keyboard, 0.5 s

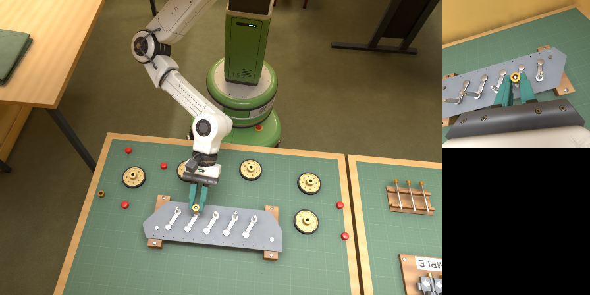R -56 858 322, -16 67 -73, -98 0 22, 19. Base. Camera 949, 1 86 51, 100 -1 0

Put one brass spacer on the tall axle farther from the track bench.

> f12 x19
